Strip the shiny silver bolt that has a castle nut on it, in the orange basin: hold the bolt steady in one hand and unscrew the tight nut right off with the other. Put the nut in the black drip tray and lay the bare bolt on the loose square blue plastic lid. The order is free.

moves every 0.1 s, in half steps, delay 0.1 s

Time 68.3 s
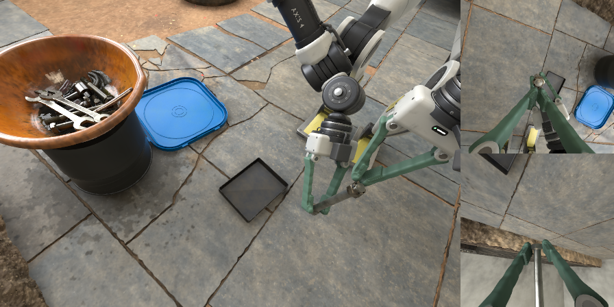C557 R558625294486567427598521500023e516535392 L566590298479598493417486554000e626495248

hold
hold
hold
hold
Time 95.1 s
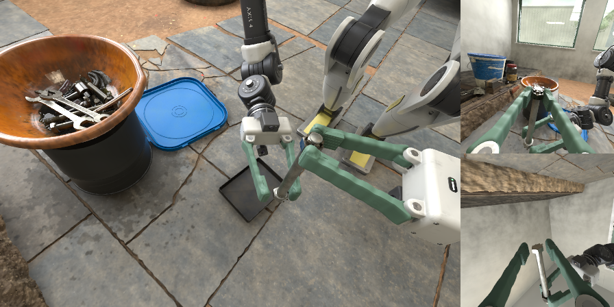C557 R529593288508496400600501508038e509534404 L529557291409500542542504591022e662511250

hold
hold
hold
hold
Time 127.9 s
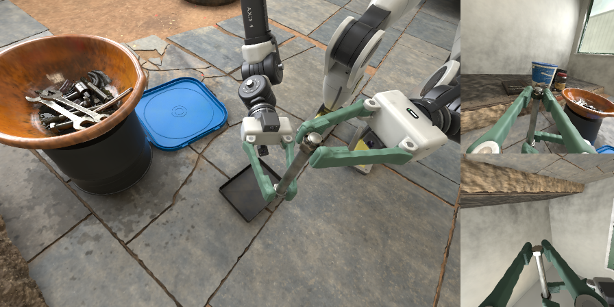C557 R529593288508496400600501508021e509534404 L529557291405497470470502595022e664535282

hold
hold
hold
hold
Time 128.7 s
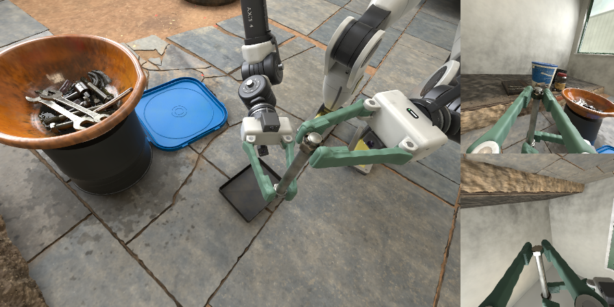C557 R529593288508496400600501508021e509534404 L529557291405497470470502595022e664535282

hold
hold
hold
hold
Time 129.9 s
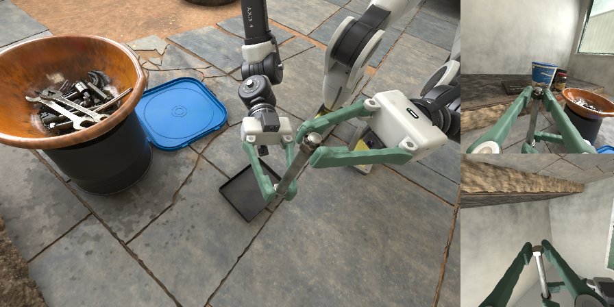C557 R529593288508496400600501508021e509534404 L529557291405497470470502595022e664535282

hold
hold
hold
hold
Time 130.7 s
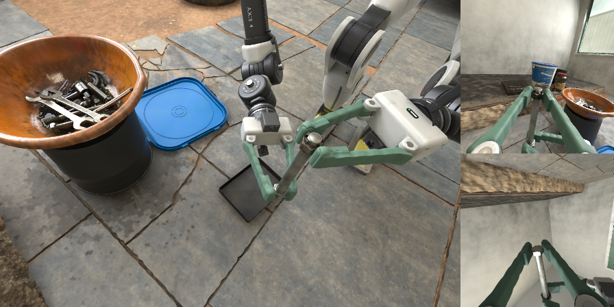C557 R529593288508496400600501508021e509534404 L529557291405497470470502595022e664535282

hold
hold
hold
hold
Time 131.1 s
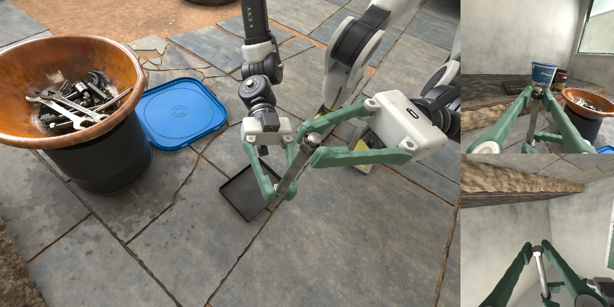C557 R529593288508496400600501508021e509534404 L529557291405497470470502595022e664535282

hold
hold
hold
hold
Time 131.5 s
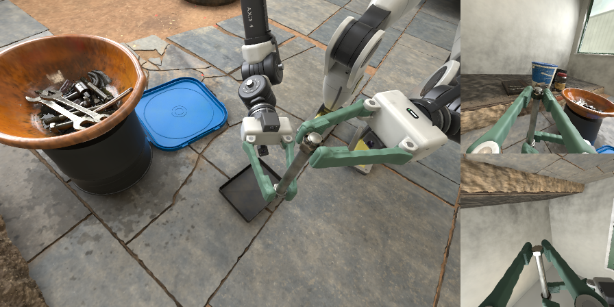C557 R529593288508496400600501508021e509534404 L529557291405497470470502595022e664535282

hold
hold
hold
hold
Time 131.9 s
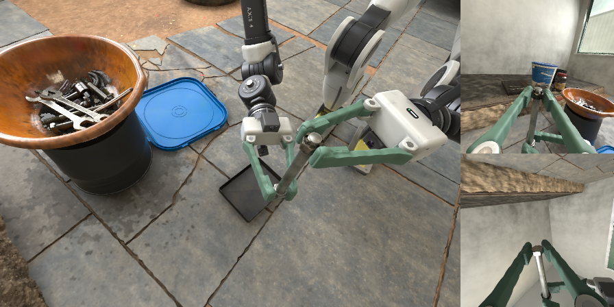C557 R529593288508496400600501508021e509534404 L529557291405497470470502595022e664535282

hold
hold
hold
hold
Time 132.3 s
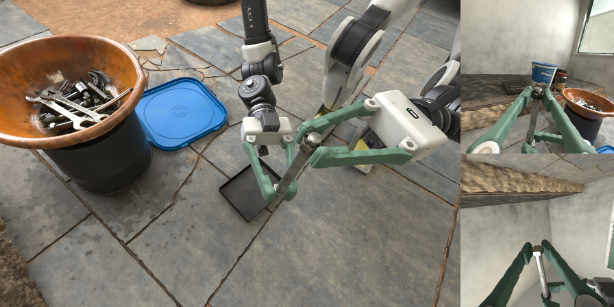C557 R529593288508496400600501508021e509534404 L529557291405497470470502595022e664535282

hold
hold
hold
hold
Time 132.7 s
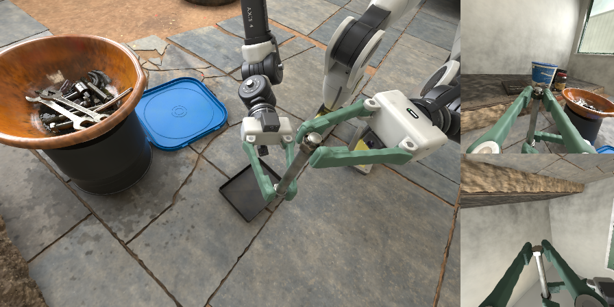C557 R529593288508496400600501508021e509534404 L529557291405497470470502595022e664535282

hold
hold
hold
hold
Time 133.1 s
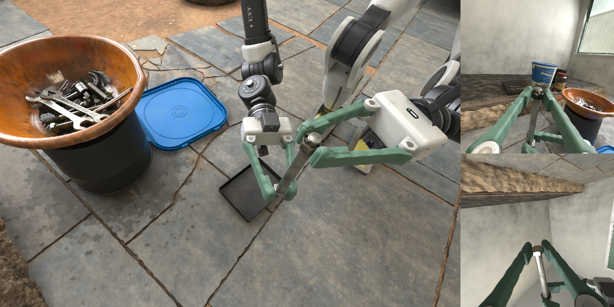C557 R529593288508496400600501508021e509534404 L529557291405497470470502595022e664535282

hold
hold
hold
hold
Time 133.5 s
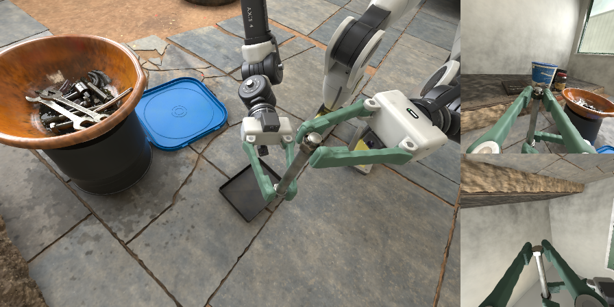C557 R529593288508496400600501508021e509534404 L529557291405497470470502595022e664535282

hold
hold
hold
hold
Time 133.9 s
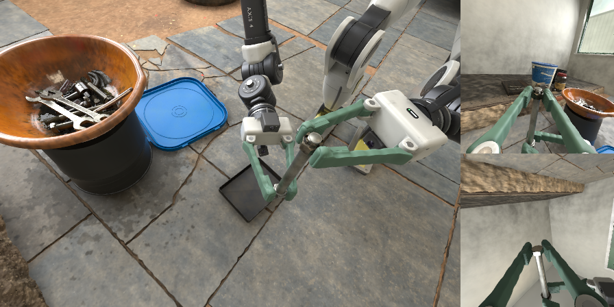C557 R529593288508496400600501508021e509534404 L529557291405497470470502595022e664535282

hold
hold
hold
hold
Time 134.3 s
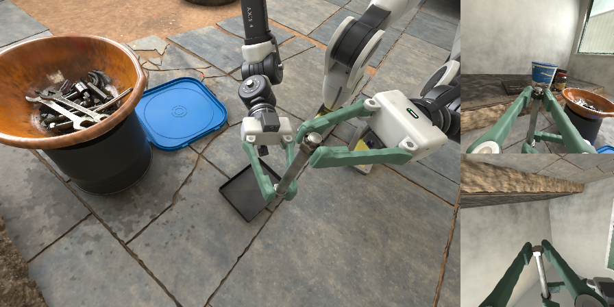C557 R529593288508496400600501508021e509534404 L529557291405497470470502595022e664535282

hold
hold
hold
hold
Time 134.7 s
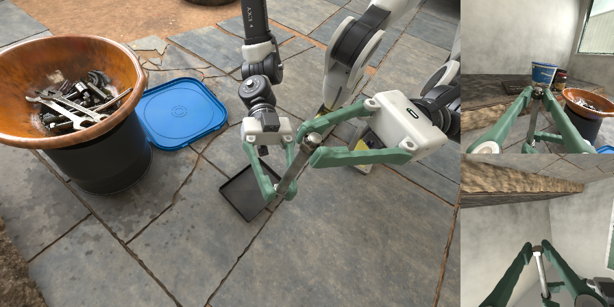C557 R529593288508496400600501508021e509534404 L529557291405497470470502595022e664535282

hold
hold
hold
hold
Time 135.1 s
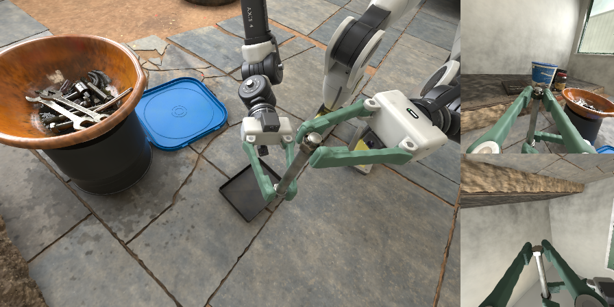C557 R529593288508496400600501508021e509534404 L529557291405497470470502595022e664535282

hold
hold
hold
hold
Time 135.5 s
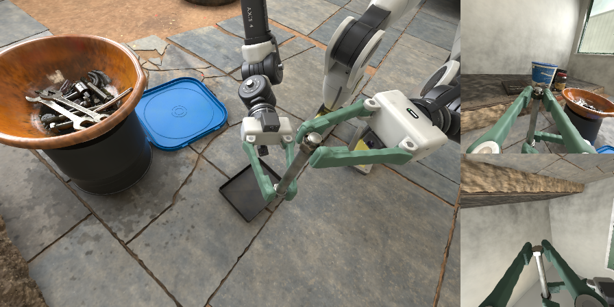C557 R529593288508496400600501508021e509534404 L529557291405497470470502595022e664535282

hold
hold
hold
hold
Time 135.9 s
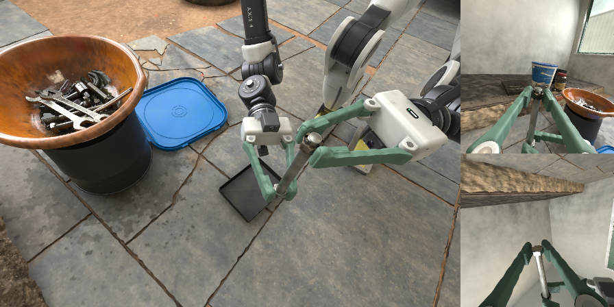C557 R529593288508496400600501508021e509534404 L529557291405497470470502595022e664535282

hold
hold
hold
hold
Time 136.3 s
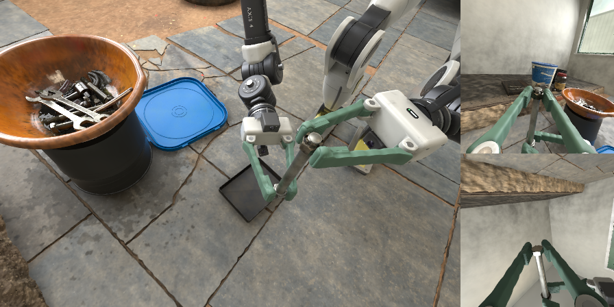C557 R529593288508496400600501508021e509534404 L529557291405497470470502595022e664535282

hold
hold
hold
hold
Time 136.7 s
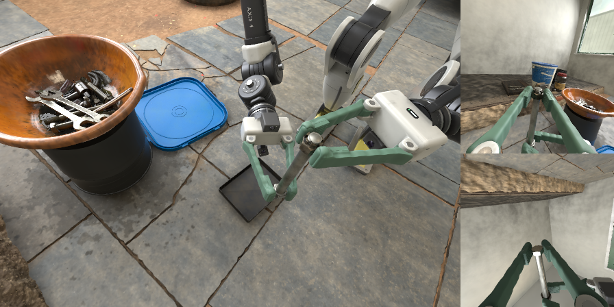C557 R529593288508496400600501508021e509534404 L529557291405497470470502595022e664535282

hold
hold
hold
hold
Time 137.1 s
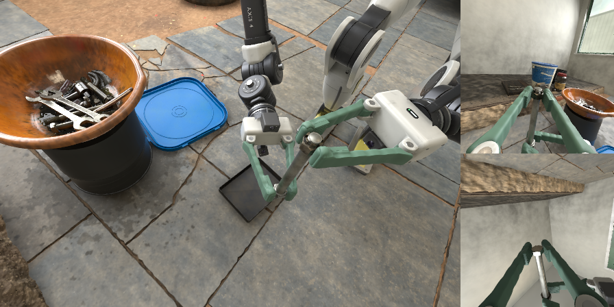C557 R529593288508496400600501508021e509534404 L529557291405497470470502595022e664535282

hold
hold
hold
hold
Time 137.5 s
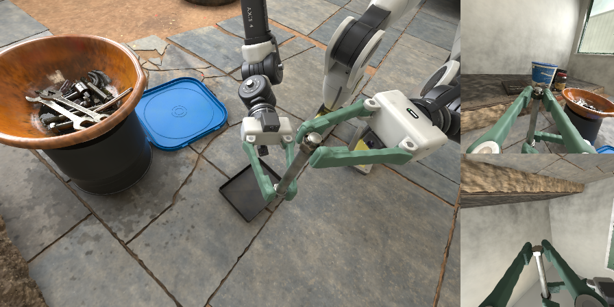C557 R529593288508496400600501508021e509534404 L529557291405497470470502595022e664535282

hold
hold
hold
hold
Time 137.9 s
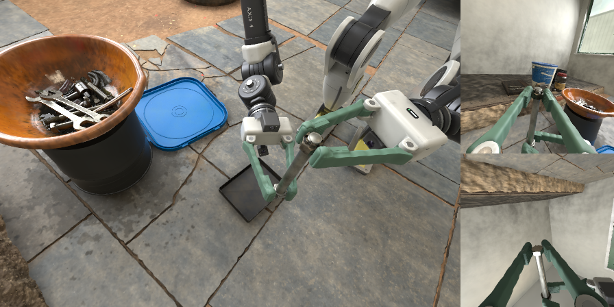C557 R529593288508496400600501508021e509534404 L529557291405497470470502595022e664535282

hold
hold
hold
hold
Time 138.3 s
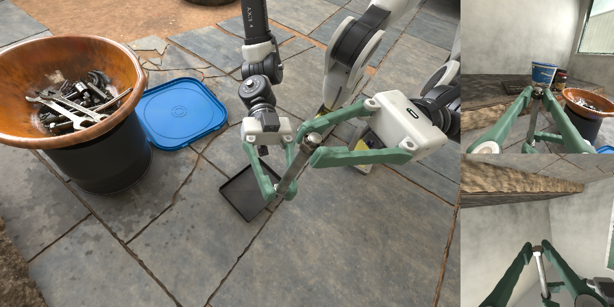C557 R529593288508496400600501508021e509534404 L529557291405497470470502595022e664535282

hold
hold
hold
hold
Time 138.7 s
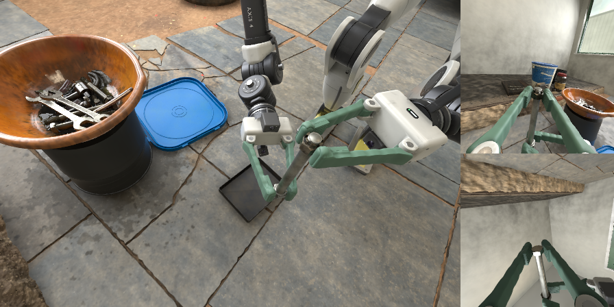C557 R529593288508496400600501508021e509534404 L529557291405497470470502595022e664535282

hold
hold
hold
hold
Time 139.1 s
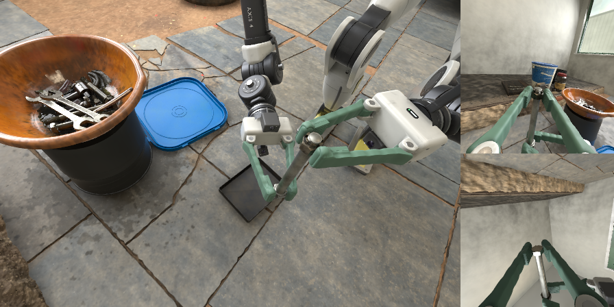C557 R529593288508496400600501508021e509534404 L529557291405497470470502595022e664535282

hold
hold
hold
hold
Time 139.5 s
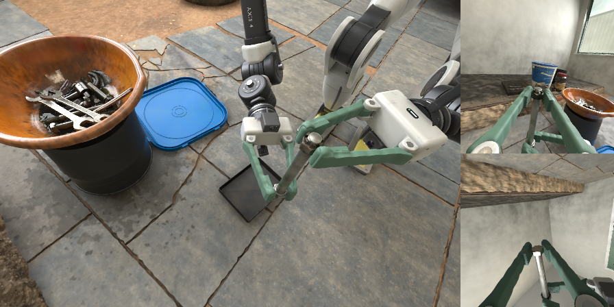C557 R529593288508496400600501508021e509534404 L529557291405497470470502595022e664535282

hold
hold
hold
hold
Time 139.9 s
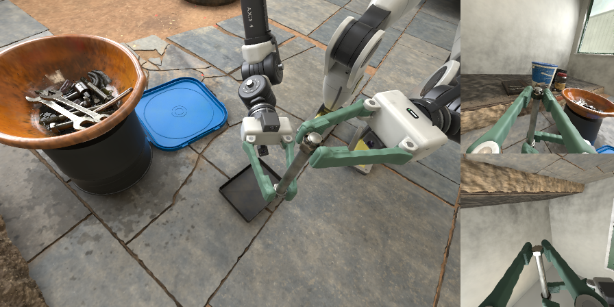C557 R529593288508496400600501508021e509534404 L529557291405497470470502595022e664535282

hold
hold
hold
hold
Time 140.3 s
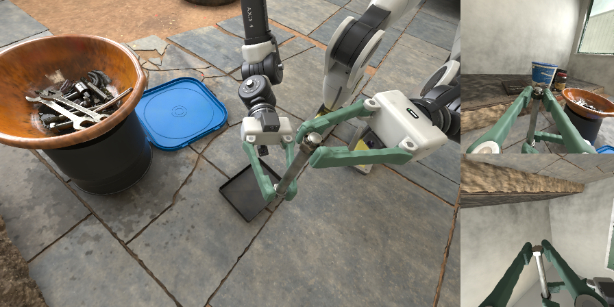C557 R529593288508496400600501508021e509534404 L529557291405497470470502595022e664535282

hold
hold
hold
hold
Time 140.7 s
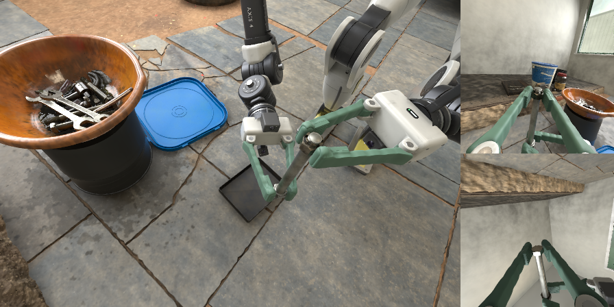C557 R529593288508496400600501508021e509534404 L529557291405497470470502595022e664535282

hold
hold
hold
hold
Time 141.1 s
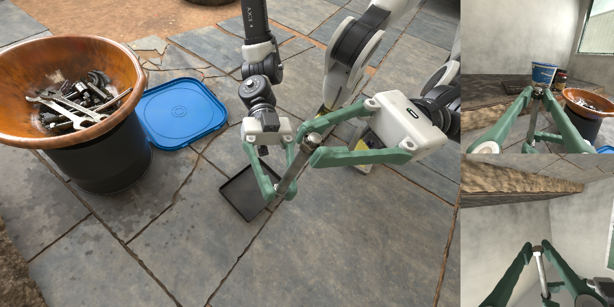C557 R529593288508496400600501508021e509534404 L529557291405497470470502595022e664535282

hold
hold
hold
hold
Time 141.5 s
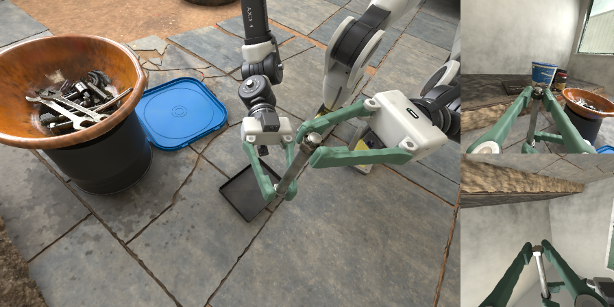C557 R529593288508496400600501508021e509534404 L529557291405497470470502595022e664535282

hold
hold
hold
hold
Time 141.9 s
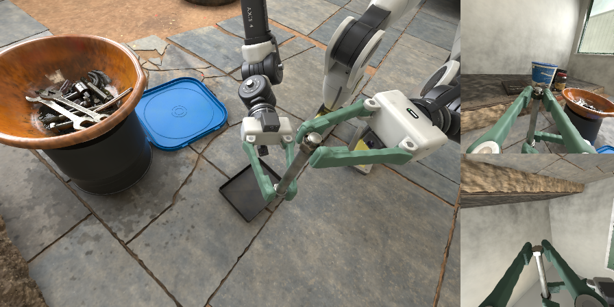C557 R529593288508496400600501508021e509534404 L529557291405497470470502595022e664535282

hold
hold
hold
hold
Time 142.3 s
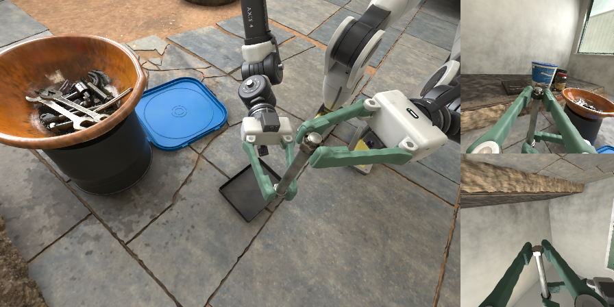C557 R529593288508496400600501508021e509534404 L529557291405497470470502595022e664535282

hold
hold
hold
hold
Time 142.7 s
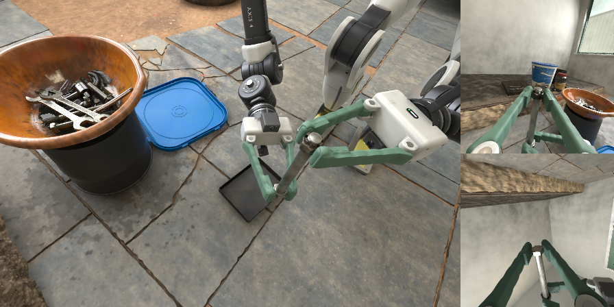C557 R529593288508496400600501508021e509534404 L529557291405497470470502595022e664535282

hold
hold
hold
hold
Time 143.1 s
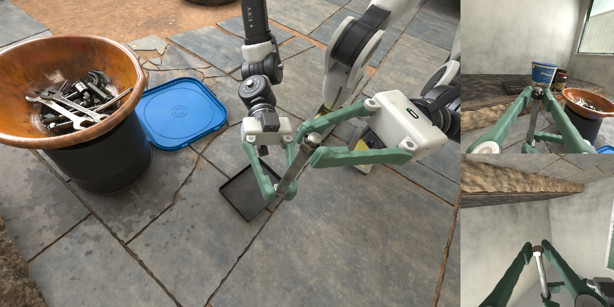C557 R529593288508496400600501508021e509534404 L529557291405497470470502595022e664535282

hold
hold
hold
hold
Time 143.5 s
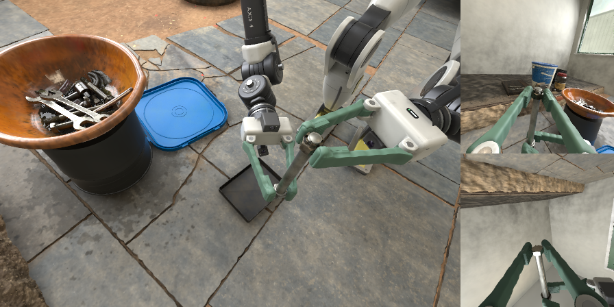C557 R529593288508496400600501508021e509534404 L529557291405497470470502595022e664535282

hold
hold
hold
hold
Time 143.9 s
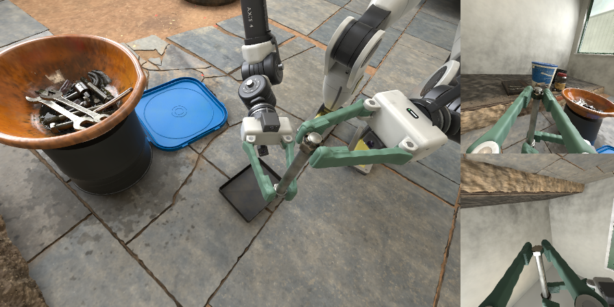C557 R529593288508496400600501508021e509534404 L529557291405497470470502595022e664535282

hold
hold
hold
hold
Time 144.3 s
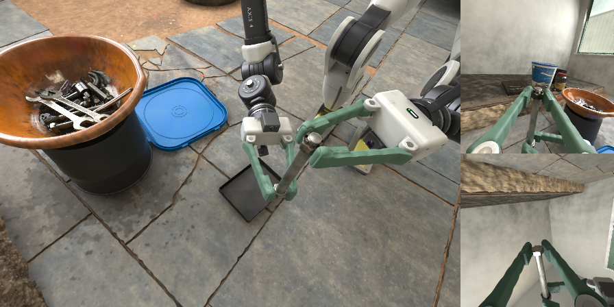C557 R529593288508496400600501508021e509534404 L529557291405497470470502595022e664535282

hold
hold
hold
hold
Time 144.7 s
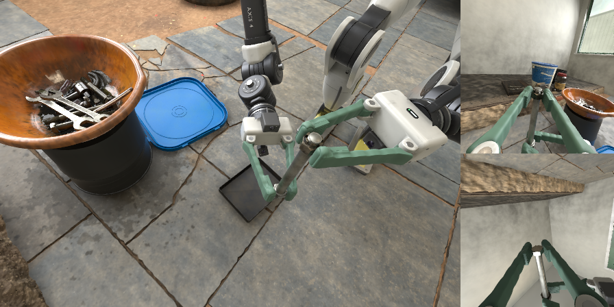C557 R529593288508496400600501508021e509534404 L529557291405497470470502595022e664535282

hold
hold
hold
hold
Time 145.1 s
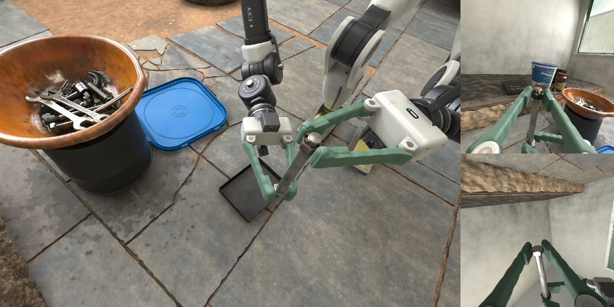C557 R529593288508496400600501508021e509534404 L529557291405497470470502595022e664535282

hold
hold
hold
hold
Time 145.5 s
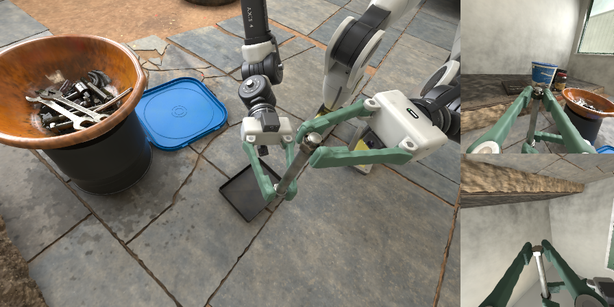C557 R529593288508496400600501508021e509534404 L529557291405497470470502595022e664535282

hold
hold
hold
hold
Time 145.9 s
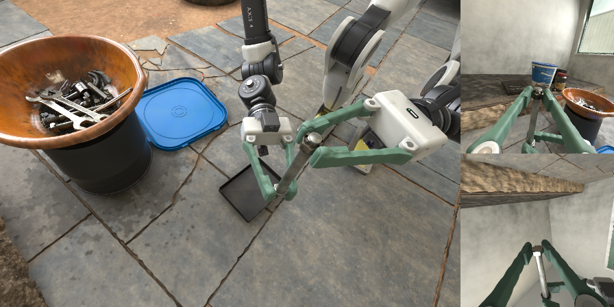C557 R529593288508496400600501508021e509534404 L529557291405497470470502595022e664535282

hold
hold
hold
hold
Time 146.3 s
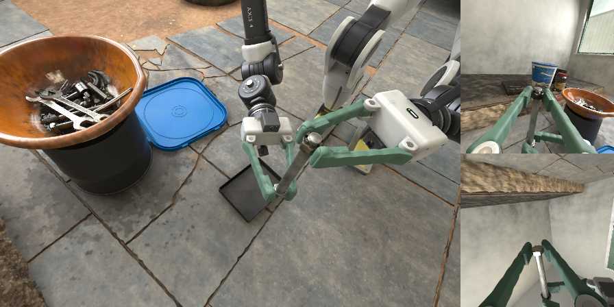C557 R529593288508496400600501508021e509534404 L529557291405497470470502595022e664535282

hold
hold
hold
hold
